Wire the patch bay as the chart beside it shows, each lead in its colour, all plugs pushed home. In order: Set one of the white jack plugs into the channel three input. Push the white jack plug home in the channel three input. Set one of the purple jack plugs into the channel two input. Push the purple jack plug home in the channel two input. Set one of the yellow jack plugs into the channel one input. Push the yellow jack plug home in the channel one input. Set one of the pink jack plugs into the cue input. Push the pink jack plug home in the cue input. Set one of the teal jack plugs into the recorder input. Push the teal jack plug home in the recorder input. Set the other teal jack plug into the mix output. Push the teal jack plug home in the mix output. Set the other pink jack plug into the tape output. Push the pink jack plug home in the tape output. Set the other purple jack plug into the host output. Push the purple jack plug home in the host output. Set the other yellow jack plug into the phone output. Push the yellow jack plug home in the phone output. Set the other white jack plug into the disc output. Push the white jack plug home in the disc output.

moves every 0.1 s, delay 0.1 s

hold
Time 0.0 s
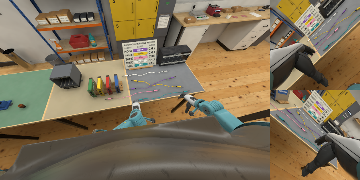C559 R592658316500600500485500599096t515488623i524605624m506606625e614585227 L504659301500600500515500401096t515512623i523394624m506394625e447610235 E492559

hold
Ri501500500
Ri502500500m501500500
Rm502500500
Rm502500500
hold
Ri501500500
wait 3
Li501500500
Li502500500m501500500
Lm502500500
hold
hold
Li501500500
hold
Ri500498501 Li501502501
R500491502t500505501i500491501m500494500 L495492501t500495501i500509501m500506500
R499477504t500511501i500486501m500488500 L487479502t500489501i500514501m500512500
R498463506t500511501i500488500m500488500 L480467503t500488501i500512500m500512500e483500503
R498455508t500513500i500490499m500488500 L475460504t500487500i500510499m500512500e474498516
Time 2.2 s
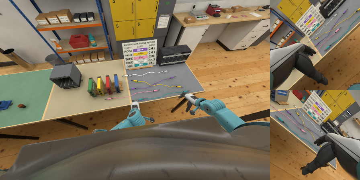C559 R591653317500600500485500599091t515493624i524596626m506601625e615583227 L502654302500600500515500401090t515507624i524404626m506399625e445610235 E492559

R498451509t500512500i500489500m500488500 L473457505t500488500i500511500m500512500e467494529
R498450511t500512500i500488500m500488500 L474458505t500488500i500512500m500512500e467491533
R499463508t500512500i500487500m500488500 L482471504t500487500i500513500m500512500e480493523
R500483503t500511500i500488500m500488500 L493488501t500489500i500512500m500512500
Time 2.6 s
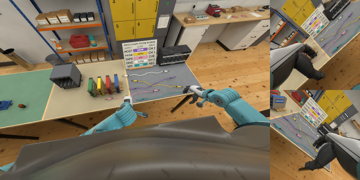C559 R591633320500600500485500599061t515508624i524582625m506585625e622577229 L491637304500600501515501401060t515492624i524418625m506415625e432608244 E492559

Rt500510500i500488500m500488500 Lt500490500i500512500m500512500
Rt500510500i500495500m500488500 Lt500491500i500505500m500512500
Rt500509500i500495500m500495500 Lt500491500i500505500m500505500
Rt500503500m500496500 Lt500497500m500504500
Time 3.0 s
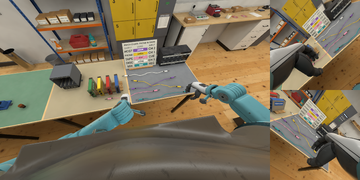C558 R591628321500600500485500599034t515520624i524569625m506571626e623575231 L489633304500600500515500401034t515479624i524431625m506429625e430607246 E492559

R500503500t500504500 L500503501t500496500e503504496
R500508500t500503499i500498499m500497499e498510499 L500508500t500497499i500502499m500504499e507510491
R500513500t501510498i499495499m500494498e497516499 L501513499t501490498i499505499m500506498e508517489
R500517500t500502500i500499500m500499500e498520499 L500517500t500499500i500499500m501500500e506521492
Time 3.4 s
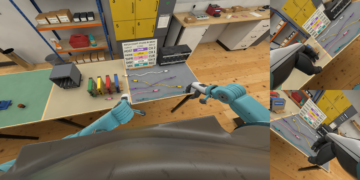C559 R591629321500600500485500599025t515526624i524566625m506567625e623576230 L489634304500600500515500401025t515474624i524434625m506434625e432607244 E492559

R500521500t500499501i500502501m500501501e498523499 L500522500i500498501e502522496
R500526500e497525499 L500526500e500522498
R500527500e497525499 L500527500e499522498
R500523500e498523500 L500524500499500500500e500521500
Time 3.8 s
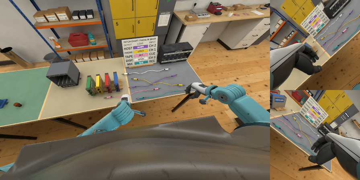C559 R591630321500600500485500599023t515528624i524566626m506566625e622577230 L489635304500600500515500401023t515472624i524434626m507434625e433608242 E492559

R500520500e499521500 L500522500e500521500
R500520500e499521500 L500522500e500521500
R500522500e499522500 L500523500e499521500
R500520500e499521500 L500521500e499521500
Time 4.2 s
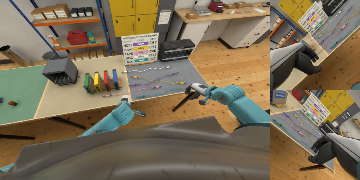C559 R591630320500600500485500599024t515528625i524566626m506566626e621578229 L489636303500600499515499401024t515472624i524433626m507434625e434608241 E492559

R500520500e499521500 L500521500e500521500
R500520500e499521500 L500521500499500500500e500521500
R500521500e499521500 L500523499e500521500
R500520500e499521500 L500522500e500521501
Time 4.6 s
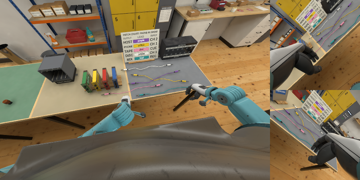C559 R591630319500600500485500599024t515528625i524566626m506566626e621578228 L489637302500600498515499401024t515472624i524433626m507434625e434608240 E492559

R500521500e499521500 L500523500499500500500e499521500
R500520500e499520500 L500521500e500521501
R500520500e499521500 L500521500e500521500
R500521500e498522500 L500523500499500499500e499521500
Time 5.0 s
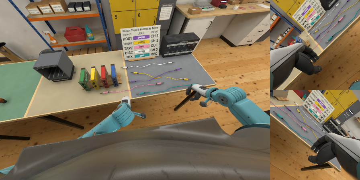C559 R591630318500600500485500599024t515528625i524566626m506566626e620578227 L490637301500600497515497401024t515472624i524433626m507434625e434609239 E492559

R500521500e499521500 L500523500e500521500
R500521500e499520500 L500523499499500500500e500521501
R500520500e499520500 L500522499499500500500e500521501
R500520500e498521500 L500523500499500500500e500521501
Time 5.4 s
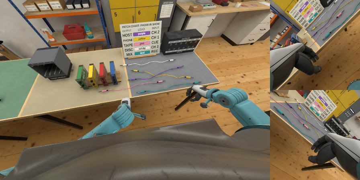C559 R591630317500600500485500599024t515528625i524566626m506566626e620578225 L490638299501600496515496401024t515472624i524433626m507434625e434609238 E492559

R500520500e498521500 L500523500499500500500e500521501
R500518500e499520499 L500521500499500500500e501521501
R500514500e500518500 L500516500499500500500e501521503
R500509500e500513500 L500510500e501514502
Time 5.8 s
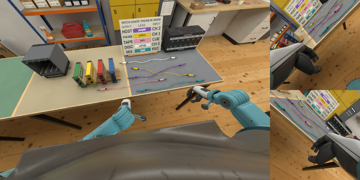C559 R592630315500600500485500599024t515528625i524566626m506566626e620578223 L490639297501600495515494401024t515472624i524433626m507434625e434609236 E492559

R500503500e499506499 L500504500e500506501
hold
hold
hold
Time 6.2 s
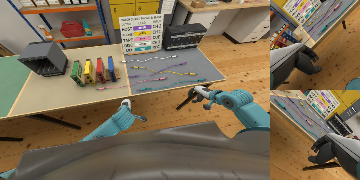C559 R592628314500600500485500599024t515528625i524566626m506566626e620577222 L490637296501600494515494401024t515472624i524433626m507434625e434609236 E492559

hold
R500488500
R500473500
R500461500
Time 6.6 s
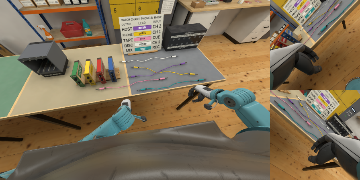C559 R592624314500600500485500599024t515528625i524566626m506566626e620577222 L490638296501600494515494401024t515472624i524433626m507434625e434609236 E492559

R500455500
R500451500
R500450500
R500454500
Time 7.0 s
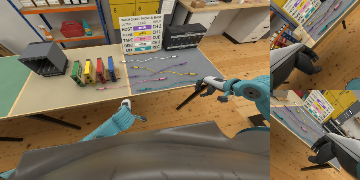C559 R592604314500600500485500599024t515528625i524566626m506566626e624571225 L490638296501600494515494401024t515472624i524433626m507434625e434609236 E492559

R500460501
R500468501
R500476500
R500487500
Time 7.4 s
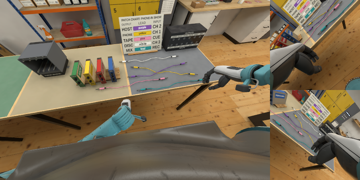C559 R592588314500600500485500599024t515528625i524566626m506566626e628567231 L490638296501600494515494401024t515472624i524433626m507434625e434609236 E492559

hold
hold
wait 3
R499500501
R496500504500499501500
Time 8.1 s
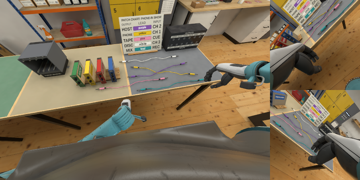C559 R592586314500600500485500599024t515528625i524566626m506566626e629566232 L490638296501600494515494401024t515472624i524433626m507434625e434609236 E492559

R491500508501497502500
R486499511501496503500e501501514
R482498514501495504500e501502520
R480497517501495504500e502499524
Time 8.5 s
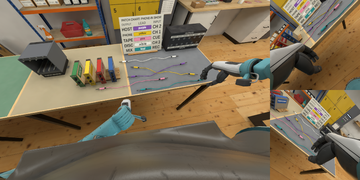C559 R587586318497600501481499598024t515528625i524566626m506566626e630566236 L490638296501600494515494401024t515472624i524433626m507434625e434609236 E492559

R478497519501494504500e502496527
R477496519501494503500e502493529
R478495519500494502500e502489531
R481494519500495502500e502486529
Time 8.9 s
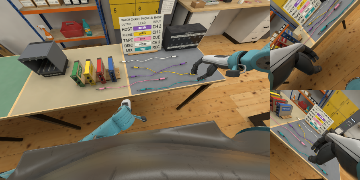C559 R577584326492600501472497596024t515528625i524566626m506566626e631564248 L490638296501600494515494401024t515472624i524433626m507434625e434609236 E492559

R484494519500496501500e502482526
R489495518500498499500e502480523
R495495517500499498500e502476520
R502495516500501498500e503477513
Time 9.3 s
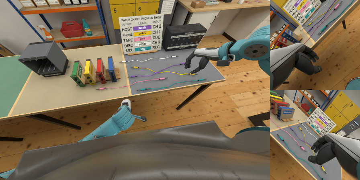C559 R572583333492600500468498595024t515528625i524566626m506566626e632556260 L490638296501600494515494401024t515472624i524433626m507434625e434609236 E492559

R508495514500503497500e502476510
R512495513500505497500e503476505
R516495512500506497500e502476503
R518495510500506498500e503478498
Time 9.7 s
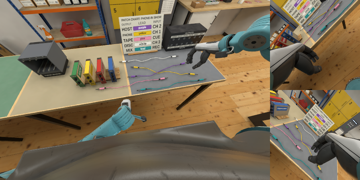C559 R575580340497600499473500596024t515528625i524566626m506566626e633545264 L490638296501600494515494401024t515472624i524433626m507434625e434609236 E492559

R519495508500507498500e504481495
R518496506500506499500e502484496
R516496505501505499500
R513497503501504499500
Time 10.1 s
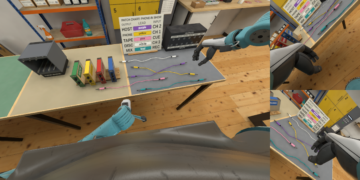C559 R583578343499600499481500598024t515528625i524566626m506566626e634537263 L490638296501600494515494401024t515472624i524433626m507434625e434609236 E492559

R508498502500503499500
R504499501
hold
hold
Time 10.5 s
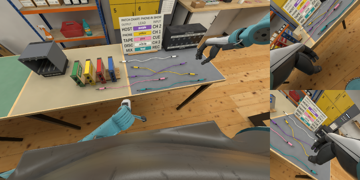C559 R586577344500600500485500599024t515528625i524566626m506566626e634535262 L490638296501600494515494401024t515472624i524433626m507434625e434609236 E492559

hold
B500498501
B500493503
B501486507
B502478510
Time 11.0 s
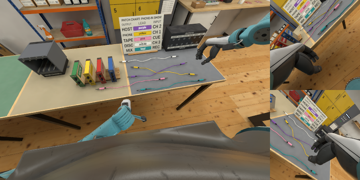C559 R587577344500600500485500599024t515528625i524566626m506566626e635534262 L490638296501600494515494401024t515472624i524433626m507434625e435609236 E492559

B502471513
B502465516
B503459519
B504454521
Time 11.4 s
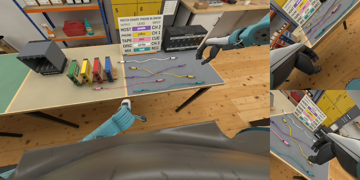C559 R586577344500600500485500599024t515528625i524566626m506566626e634535262 L490638296501600494515494401024t515472624i524433626m507434625e435609236 E492559

R501501501 B504449524
B505444526
B505440528
B505437529
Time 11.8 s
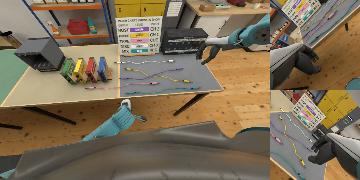C558 R586577344500600500485500599024t515528625i524566626m506566626e635535262 L490638296501600494515494401024t515472624i524433626m507434625e435609236 E492559

B506434530
B506432531
B506431532
B506431532
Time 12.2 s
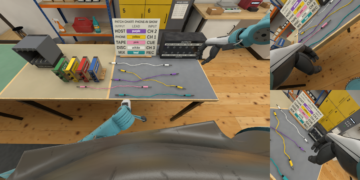C558 R586577344500600500485500599024t515528625i524566626m506566626e638535265 L490638296501600494515494401024t515472624i524433626m507434625e438609236 E492559

B506431532
B506432532
B506434531
B506436529
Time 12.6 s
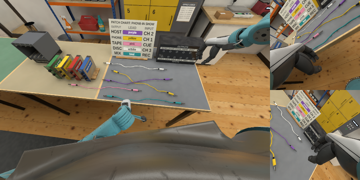C559 R586577344500600500485500599024t515528625i524566626m506566626e634535262 L490638296501600494515494401024t515472624i524433626m507434625e434609236 E492559

B505439528
B504443527
B504448525
B504453522
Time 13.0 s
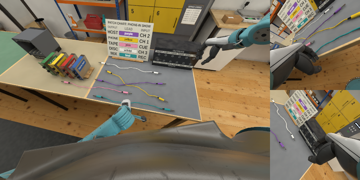C559 R586577344500600500485500599024t515528625i524566626m506566626e634535262 L490638296501600494515494401024t515472624i524433626m507434625e434609236 E492559

B503458519
B503463517
B502469514
B502476511
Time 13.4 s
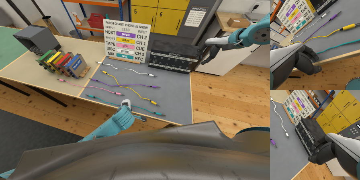C559 R586577344500600500485500599024t515528625i524566626m506566626e634535262 L490638296501600494515494401024t515472624i524433626m507434625e434609236 E492559

B501484508
B500491504
hold
hold
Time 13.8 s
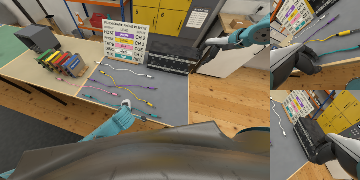C559 R586577344500600500485500599024t515528625i524566626m506566626e634535262 L490638296501600494515494401024t515472624i524433626m507434625e434609236 E492559

hold
hold
hold
E496498
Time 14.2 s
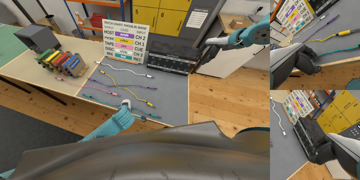C559 R586577344500600500485500599024t515528625i524566626m506566626e634535262 L490638296501600494515494401024t515472624i524433626m507434625e435609236 E492559

E477488
E450474
E430463
E430463
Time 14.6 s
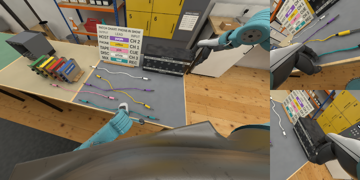C556 R576578350500600500476500597024t515528625i524566626m506566626e631535273 L485639294501600494523494403024t515472624i524433626m507434625e434610230 E487556

E451474
hold
hold
hold
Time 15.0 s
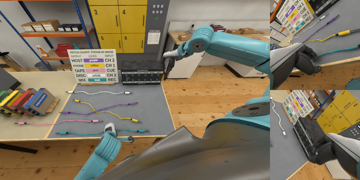C549 R546580363500600500453500589024t515528625i524566626m506566626e618538301 L470641286503600495546494412024t515472624i524433626m507434625e437612212 E473549

hold
hold
hold
R489507501500502500500
R477515503500504500500
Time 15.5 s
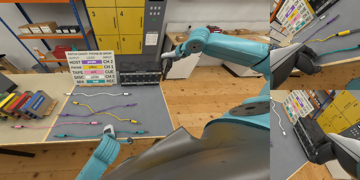C548 R544581363500600500453500588024t515528625i524566626m506566626e617538302 L470641286503600495547494412024t515472624i524433626m507434625e437612211 E472548

R466522505499506500500
R460526506499507500500
R453529506500509499500
R448531506500511499500
